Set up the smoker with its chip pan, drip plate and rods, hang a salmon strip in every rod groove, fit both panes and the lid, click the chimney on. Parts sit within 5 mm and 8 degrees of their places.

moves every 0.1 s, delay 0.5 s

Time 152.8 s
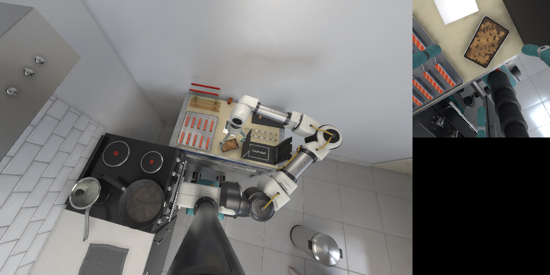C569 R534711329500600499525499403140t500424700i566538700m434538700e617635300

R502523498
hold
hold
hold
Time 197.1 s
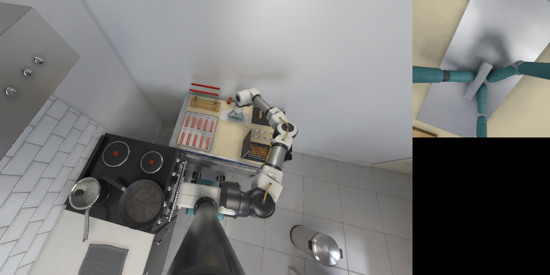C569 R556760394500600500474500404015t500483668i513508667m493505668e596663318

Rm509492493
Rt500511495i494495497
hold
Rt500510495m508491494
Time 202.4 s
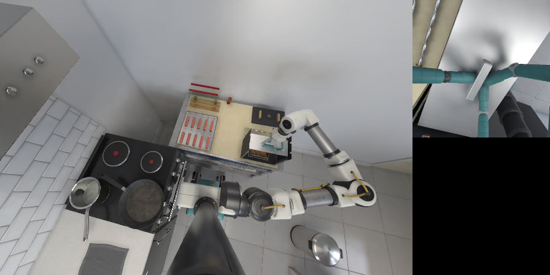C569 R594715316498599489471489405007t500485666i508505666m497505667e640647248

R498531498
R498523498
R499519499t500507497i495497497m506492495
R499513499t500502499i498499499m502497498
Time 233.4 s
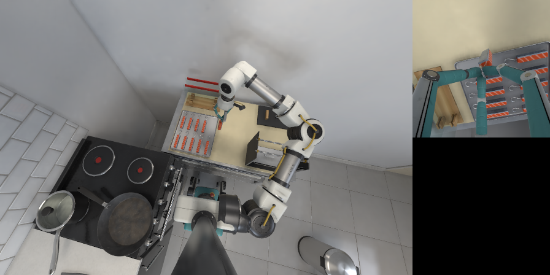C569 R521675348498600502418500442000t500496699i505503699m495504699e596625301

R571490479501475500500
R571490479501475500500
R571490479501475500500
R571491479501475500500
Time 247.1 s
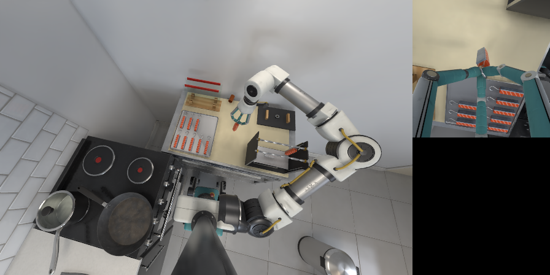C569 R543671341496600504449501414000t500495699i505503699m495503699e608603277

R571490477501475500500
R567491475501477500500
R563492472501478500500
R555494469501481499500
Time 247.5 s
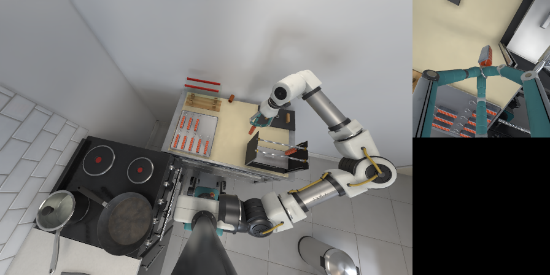C569 R566668335494600504474502404000t500495699i504503699m495503699e622611264

R548495466501485499500
R537497465500489499500
R527498466500493499500
R517499471
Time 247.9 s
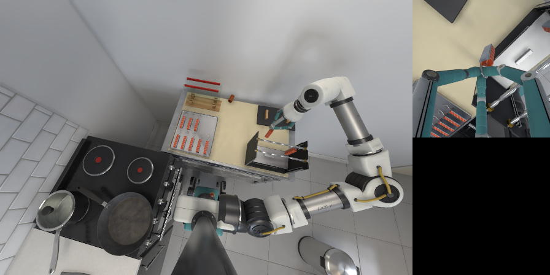C569 R588665328492600504499504400000t500495699i504503699m495503699e630619251

R510500476500498500500
R504500484
hold
hold
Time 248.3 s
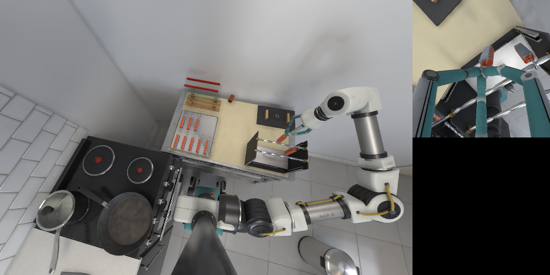C569 R602664318491600504516505401000t500495699i504503699m495503699e635627240

hold
hold
R498499497
R498500495500500499500
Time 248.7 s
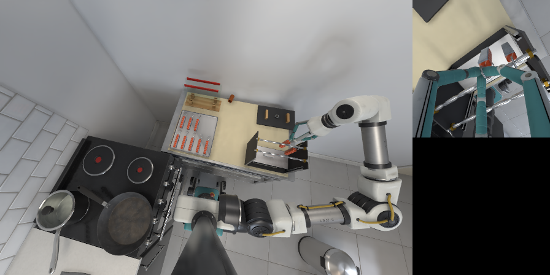C569 R606665311491600504518505402000t500495699i504503699m495503699e637632233

R497501493
R497502491
R496503489
R496504488
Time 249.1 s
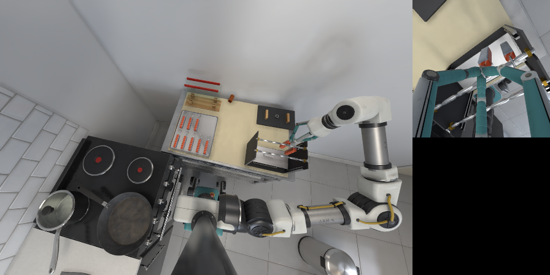C569 R606665311491600503518505402000t500495699i504503699m495503699e637632233

R496504489
R497504490
R497503493
R498503495i496497499
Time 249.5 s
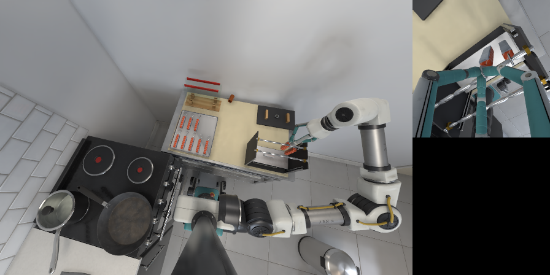C569 R606666309492600503518505402000t500495699i505503699m495503699e637633232

R498501497t500501499i499499499m502499499
Rt500496500i504501500m497501500
Rt500493500i507503500m494503500
Rt500493501i506503501
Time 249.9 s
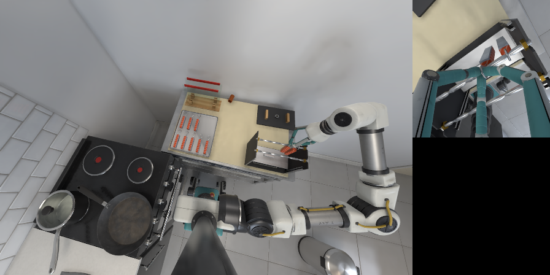C569 R605667306492600503518505402000t500495699i504503699m495503699e638635229

Ri504503501
Ri501501500m498501500
hold
hold
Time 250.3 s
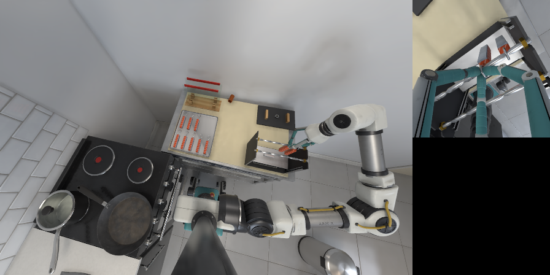C569 R605668305492600503518505402003t500492699i507504699m494504699e638636228

hold
hold
hold
R497488500e499494500
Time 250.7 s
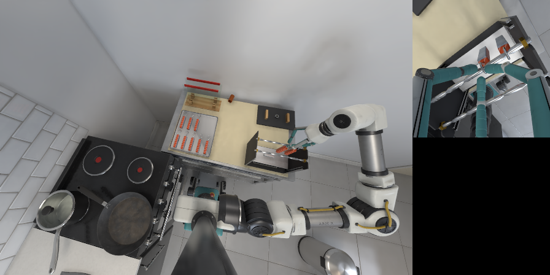C569 R605668305492600503518505402014t500487700i511507699m489506699e638636229

R494478502500501500500t500501499
R482474508499505500500
R469477516499510499500
R454481526499514499500
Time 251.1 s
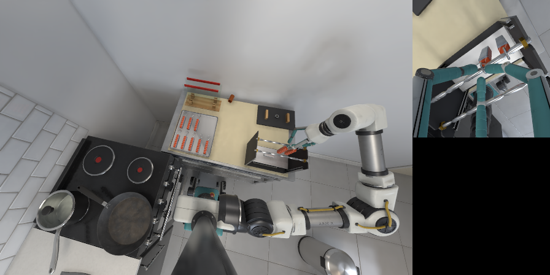C569 R605668305492600503518505402014t500487700i512507699m488507699e638636229

R443484533499518499500e485463537
R436489537499520499500
R433494538499521500500
R432502539499521500500
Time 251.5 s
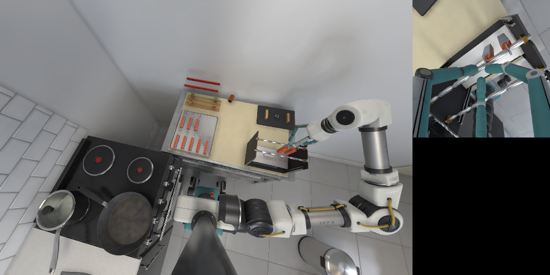C569 R602663307492600503516504401013t500488699i512507699m488507699e637633231

R432508539499522500500e472471548
R433515538499522500500e470474547
R434520537499523500500
R436525536500523500500
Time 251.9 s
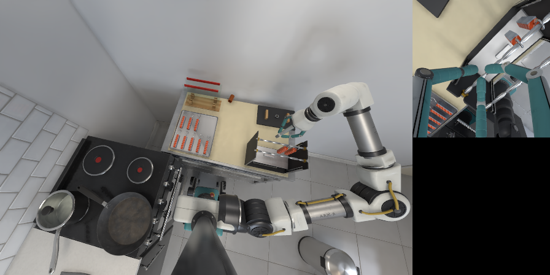C569 R586658316494600503497503400013t500488699i512507699m488507699e633621242

R436528536500522500500
R437530536500522500500
R437530536500521499500e457491549
R437531536499521499500e453493548
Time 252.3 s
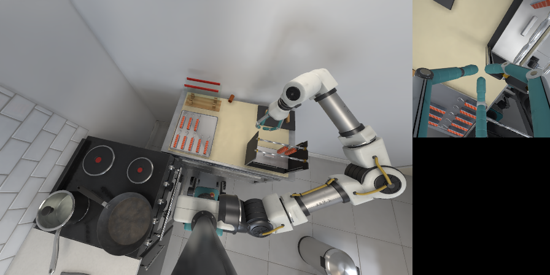C569 R566661329495600502474501403013t500488699i512507699m488507699e624610257

R437531536499521499500
R437531535500522500500
R438531536500522500500
R438530535500522500500
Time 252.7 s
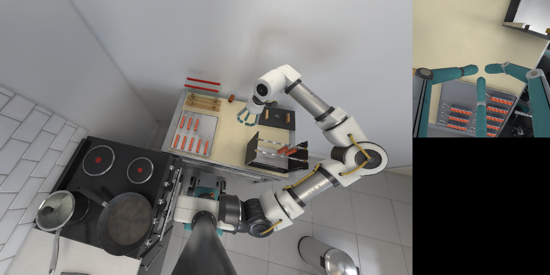C569 R547670340496600502452500412013t500488699i512507699m488507699e613605273

R437530536500521500500
R437531536500521500500
R437531536500521500500
R437531535500521499500
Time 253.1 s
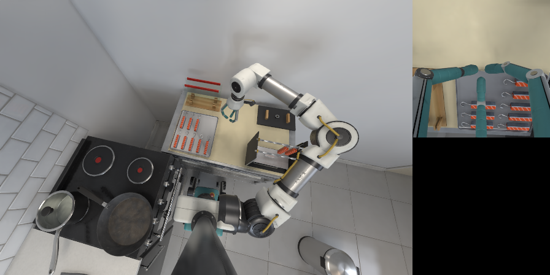C569 R528680351498600501433500426013t500488699i512507699m488507699e597602288

R438531535500521499500e431527530
R442534533500520499500e434530525
R449536529500518500500e440533521
R464536520500513500500
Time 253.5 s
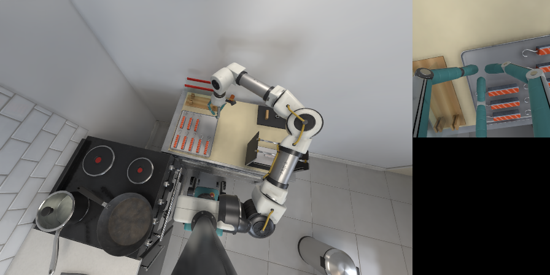C569 R509689363499600501418500443013t500488699i512507699m488507699e579606302

R478533512
R490523504
R496512501
hold
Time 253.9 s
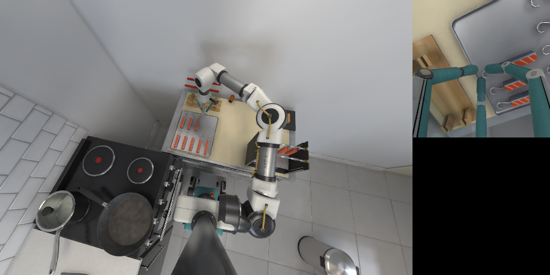C569 R491700374500600499407500463013t500488699i512507699m488507699e558614312

hold
hold
R499509498501500500500
R500518497
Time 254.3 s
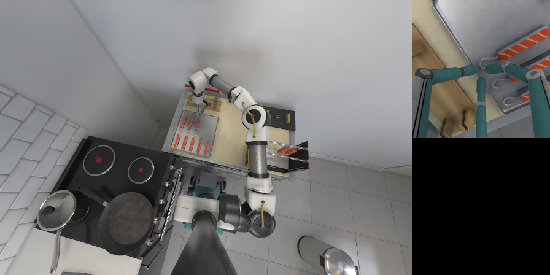C569 R485710379500600499404500471013t500488699i512507699m488507699e547622316

R500524497
R500523499
R499516499
hold
hold
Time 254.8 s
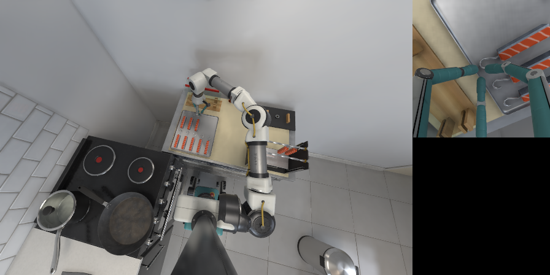C569 R485711379500600500404500471013t500488699i512507699m488507699e547623316

Rt500502499i497498499m503498499
Rt500505499i494496498m506496498
Rt500503499i495497498m505497498
Rt500502500i498499500
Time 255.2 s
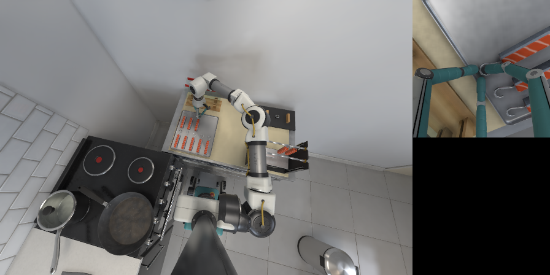C569 R485719379500600500404500471013t500488699i511507699m488507699e548626317

Ri498499500m502499500
Rt500502500
R499499499
Rt500502499m503498499
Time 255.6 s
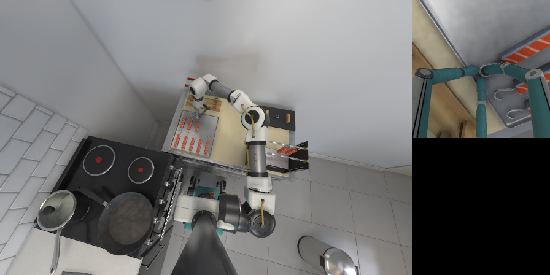C569 R485720379500600500404500471008t500490698i508505698m491505698e548627318

Rt500502499i497498499
hold
Rt500502500m503499499
R499498499
R499493498
R499486496
R498477493
R497468490
R495457485
R494448480
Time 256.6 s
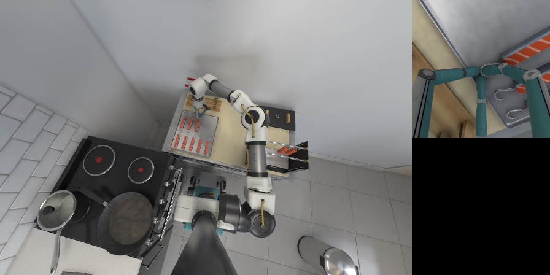C569 R485720379500600500404500471004t500491699i507504698m493504698e548627317

R493442473500498500500
R493440468500496500500i496498499
R496441464500493500500
R502445462500490500500e517464480
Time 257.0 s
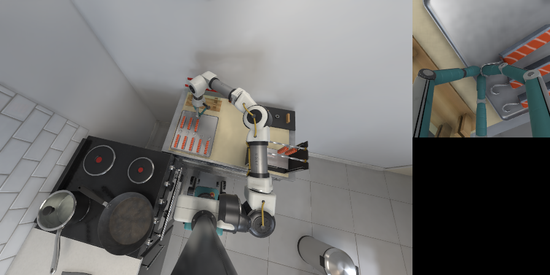C569 R484713377500600500404500471004t500491699i507504698m493504698e548623316

R513451464501486500500m502500500
R525458466501482500500i497498499m502499500
R539467469501478501500
R551475473500476501500t500502499i496498498m503499499
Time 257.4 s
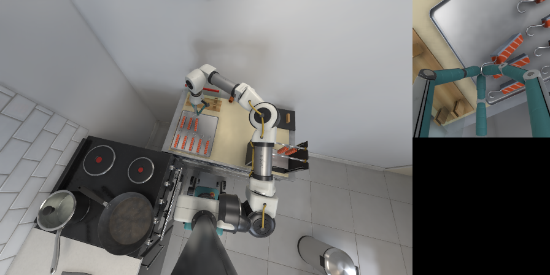C569 R483696369500600501405500469003t500492699i507504699m494504698e551613313

R561482476500475501500
R567486478501475500500
R571488478501475500500t500502500i496498499
R572489478501475500500
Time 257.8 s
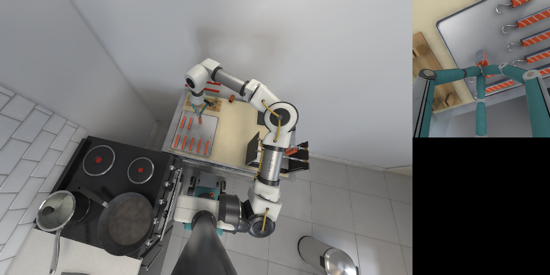C569 R487680358499600502411500455003t500492698i508504699m494503698e559601306

R572490478501475500500e564511464
R572490478501475500500
R572490478501474500500
R572489478501474500500
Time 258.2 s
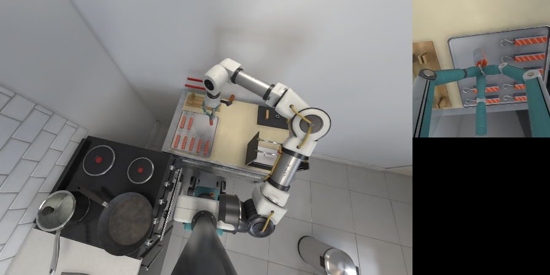C569 R506675351497600503426500433002t500493698i508504699m495503698e578599298

R572490479501474500500
R573490479501475500500e548523455
R572490479501475500500e543522454
R572489479501475500500
